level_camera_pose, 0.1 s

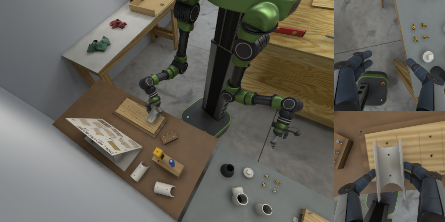R -203 983 567, -18 93 -31, -82 3 57, 54, tips 0 -35 145, 12 37 147, -12 36 147. L 535 941 315, 19 93 -32, -77 -6 -64, 76, tips 0 47 146, 12 -46 147, -12 -46 147. Base. Camera 1907, -10 86 51, 99 11 0
R449746392482593469418503557054t500500500i500500500m500500500 L634735329519593468423494436076t500500500i500500500m500500500 B500500500

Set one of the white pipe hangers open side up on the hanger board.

R450747392477591465416500554039t500512498i500489498m500491499
